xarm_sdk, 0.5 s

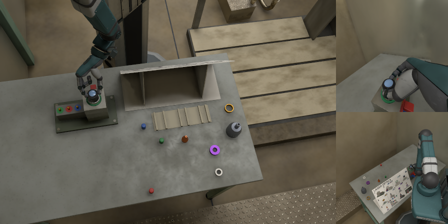R 171 -429 179, 59 -39 -71, -55 -83 0, 20, tips 15 22 124, 16 69 126, 6 45 63. Base. Camera 647 -678 1296, -18 32 -93, 75 65 8
arm.set_servo_cartesian([170.9, -428.9, 178.8, 179.9, -45.0, -33.3])
arm.set_gripper_position(177)
arm.move_thumb(14.7, 22.0, 124.2)
arm.move_index(15.5, 68.9, 125.7)
arm.move_middle(6.2, 45.2, 62.8)
base.move(0.0, 0.0, 0.0)

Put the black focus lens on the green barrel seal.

arm.set_servo_cartesian([171.5, -430.0, 175.5, 179.9, -45.0, -33.4])
arm.set_gripper_position(40)
arm.move_thumb(15.8, 36.4, 121.3)
arm.move_index(17.2, 55.0, 122.4)
arm.move_middle(6.2, 45.5, 62.9)
base.move(-0.1, 0.0, 0.0)
